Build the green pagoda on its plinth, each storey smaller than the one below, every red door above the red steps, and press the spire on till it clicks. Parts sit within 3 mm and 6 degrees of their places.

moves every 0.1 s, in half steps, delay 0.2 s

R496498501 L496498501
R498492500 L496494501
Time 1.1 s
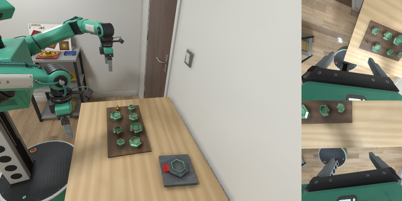C535 R432620367500600499539499408110e363543309 L445610490499600501538501408110e381567557

R498480500e506484501 L498482500e502484498
R496464501e506466501 L498464500e502468498
R496450501e504454501 L496450501e502456498
R496446501e502456502 L494446501e502454498
R498448502e504458501 L496448503e502456498
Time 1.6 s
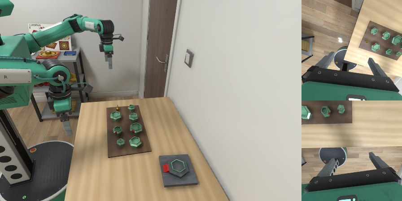C535 R432615367500600499539499408110e363539309 L445605490499600501538501408110e381563557

R496456503e506460501 L498456502e502462498
R496460501e506460501 L498460502e504462497
R496458501e504458499 L498458500e502460498
R496458501e506460499 L496458501e502460498
R496466501e510460500 L496466501e502464500
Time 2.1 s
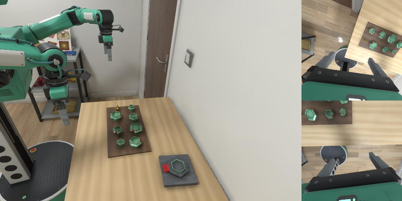C535 R432603367500600499539499408110e362528309 L445592490499600501538501408110e381551557

Re510476500 Le502480502
hold
R498498502
hold
hold
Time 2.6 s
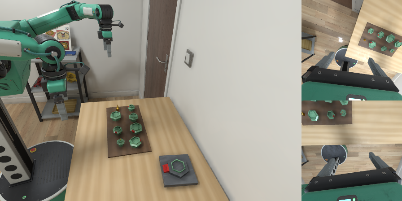C535 R432598367500600499539500408110e363521309 L445588490499600501538501408110e381544557

hold
B499498507
R498498500 B496493519
B493487534
B491482547
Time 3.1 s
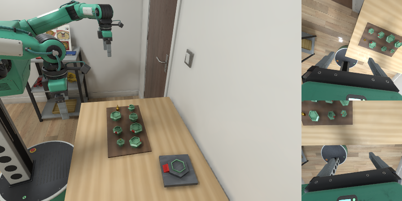C535 R433598368500600499540499408110e364520309 L444587491499600501539501408110e380544557

B489478559
B488475567
B487472574
B487472575
B486472574
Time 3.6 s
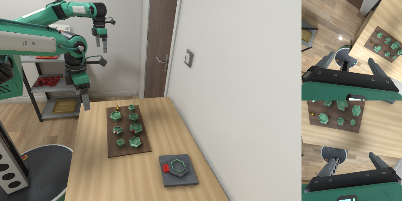C535 R445598382500600500557500418110e386521310 L431587505499600500557501418110e357544557

B487473570
B489476563
B491481553
B493486538
B495491525
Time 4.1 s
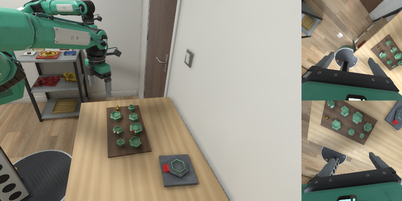C535 R457598404500600500577500436110e422520321 L410587519499600500577501436110e322544549

hold
hold
hold
hold
hold
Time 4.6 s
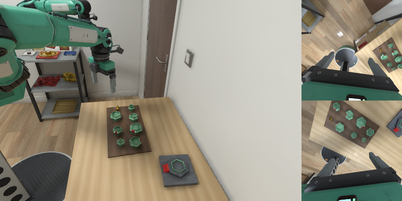C535 R458598408500600499580499440110e427520324 L406587521499600500579501439110e317544547

hold
hold
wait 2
R500500498
R507502495502500500500
R514506489504500501500e508524486
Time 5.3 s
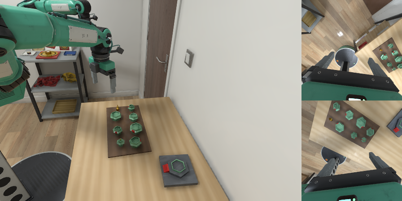C535 R458598408500600500580499440110e427521323 L406587521499600500579501439110e317544547

R522514486506498501500e512536479
R529522482508498500500e516546477
R535528479508496500500e517552474
R540536478509494502500e519562472
R543546479509492502500e524572475
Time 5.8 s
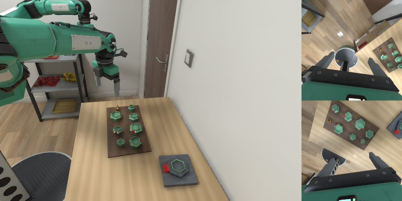C535 R463601405499600504580503440110e428527319 L406587521499600500579501439110e317544547

R544556483508492500500e529582480
R543566490508488500500e534586487
R540574496506484501500e537590493
R536578505504480501500e541590502
R533582514502478502500e545588514
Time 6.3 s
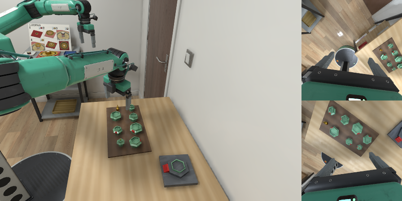C535 R475615401497599513584510447110e434546313 L406587521499600500579501439110e317544547

R531582521500476500500e547582523
R528580527497472496500e550570535
R525574534497470494500e548562539
R521568537495470495500e547554542
R521558537495470493500e546542548
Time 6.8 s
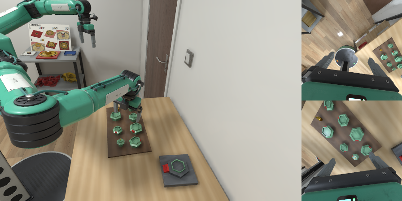C535 R485637405493599513594511467110e445567317 L406587521499600500579501439110e317544547

R521548535492472491500e541530551
R519540533492474491500
R516532529492476491500
R517524523493480493500
R514514520493484493500e523506534 Le504504499
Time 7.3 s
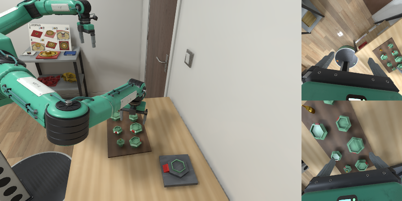C535 R491652414495600506600505492110e456578329 L406587521499600500579501439110e317544547

R511508514495488495500e520500527
R506502511497490494500e512498520
R501502504
hold
R498498498
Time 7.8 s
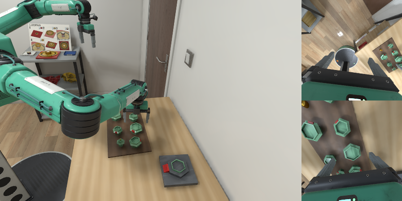C535 R495657419499600500600500506110e460579336 L406587521499600500579501439110e317544547

hold
hold
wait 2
R496494501
R494494499
hold
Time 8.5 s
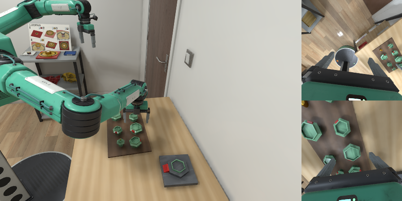C535 R495657419500600500600500506110e460579336 L406587521499600500579501439110e317544547

hold
R498498500
R498500500500500500472
R498510500
R500522498
R501536496
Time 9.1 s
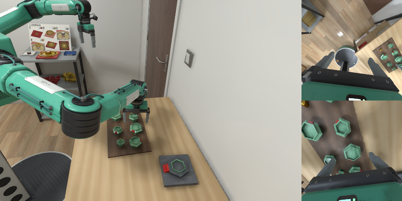C535 R495657419500600500600500506100e460579336 L406587521499600500579501439110e317544547

R501546496
R499548496500500498500
R500540498
R498528498
R498518500
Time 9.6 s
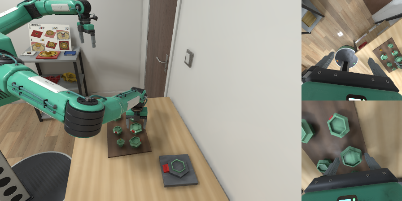C535 R495668418500600500600500506082e461581338 L406587521499600500579501439110e317544547

hold
R498500500
hold
R496498499500500500460
R496498499500500500460
R498498498500500500460
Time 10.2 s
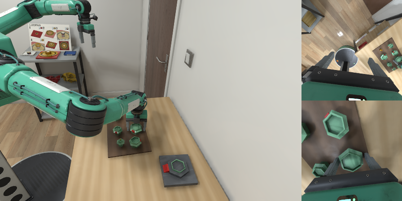C535 R496672419500600500600500506082e462582339 L406587521499600500579501439110e317544547

R498496498500500500490
R498496498500500500490
R498496500500500500490
hold
hold
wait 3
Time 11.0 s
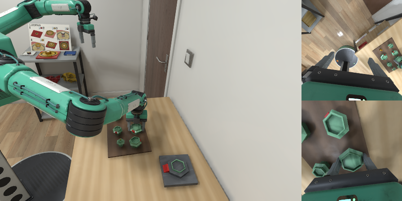C535 R496672419500600500600500506068e462582339 L406587521499600500579501439110e317544547

R498480498
R498460498
R503438493
R511426484500502500500
R533436461500508500500
R553452439500514500500
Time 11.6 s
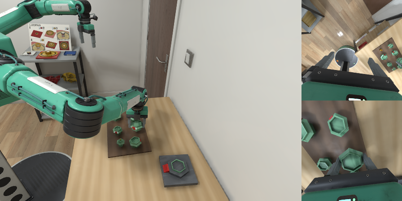C535 R496663417500600500600500506068e461581337 L406587521499600500579501439110e317544547

R565472424500526500500
R568484419500536498500
R569492417500544498500
R571494417500550498500
R570496419500552498500
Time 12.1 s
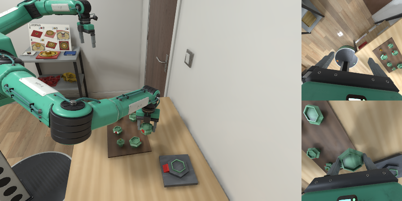C535 R512654400500600500599500484068e456578330 L407587521499600500579501439110e317544547

R572496419500554498500
R570496419500552500500
R570496419500550500500
R570496419500546498500
R566498422500540498500
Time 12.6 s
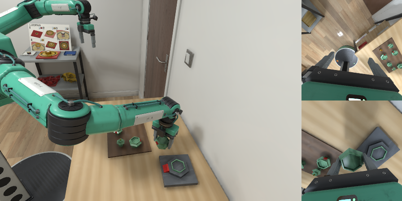C535 R531654378499600501580501440068e455578328 L406587521499600500579501439110e317544547

R556506432498530498500
R545512446498518498500
R528516466500508498500
R513518481e515504524 Le506502497
R503510493
